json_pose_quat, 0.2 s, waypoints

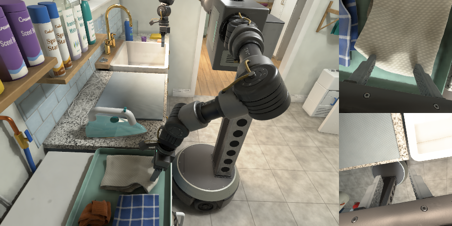R 407 -333 227, -1 17 -99, 5 -98 -17, 50. L 358 566 39, 31 2 -95, 6 -100 -1, 73. Base. Camera 300 1041 681, 2 -80 -61, -100 -6 5
{"right": {"position": [0.407, -0.333, 0.227], "rotation": [0.086, -0.996, -0.023, 0.001], "gripper": 0.050}, "left": {"position": [0.358, 0.566, 0.039], "rotation": [0.007, -0.987, -0.027, -0.156], "gripper": 0.073}, "base": [0.000, 0.000, 0.000]}

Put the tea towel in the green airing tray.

{"right": {"position": [0.406, -0.334, 0.227]}, "left": {"position": [0.354, 0.565, 0.075]}}
